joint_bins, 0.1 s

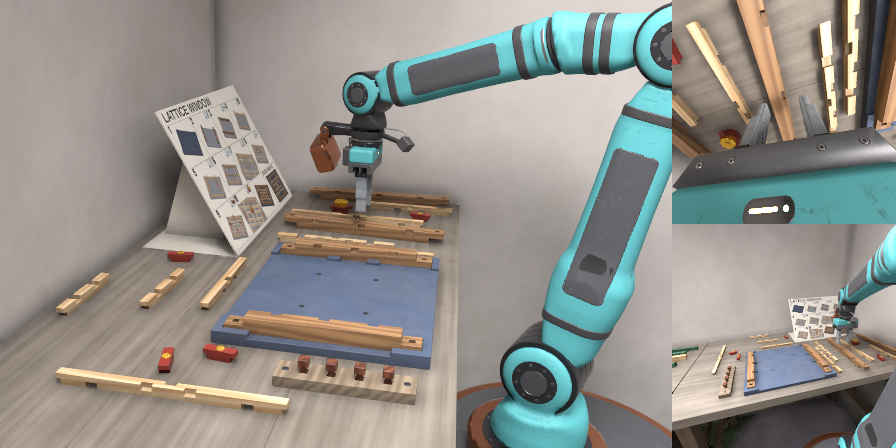R joints 31 -16 124 1 72 -21, 418 -209 872, 0 1 -100, 18 98 1, 42. Camera 398 1089 1264, 5 -95 -32, -100 -7 4

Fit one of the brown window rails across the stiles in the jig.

128 129 128 128 127 128 97
